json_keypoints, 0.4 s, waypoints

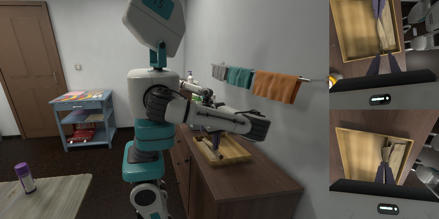R 398 9 51, 7 10 -99, -100 -5 -8, 4. L 397 177 78, -14 -31 -94, -99 -1 15, 30. Base. Camera -10 -725 588, 14 93 -35, 99 -15 -2
{"right": {"points": [389.1, -3.1, 170.4, 410.0, 9.3, 52.3, 385.8, 8.2, 50.4]}, "left": {"points": [414.3, 213.9, 190.9, 372.8, 177.1, 81.6, 422.1, 177.5, 74.2]}, "base": [0.0, 0.0, 0.000]}

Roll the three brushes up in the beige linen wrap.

{"right": {"points": [391.1, -9.0, 171.3, 411.0, 8.8, 53.6, 385.2, 7.6, 51.9]}, "left": {"points": [407.8, 203.8, 188.9, 367.3, 167.6, 78.5, 420.7, 168.3, 71.8]}}
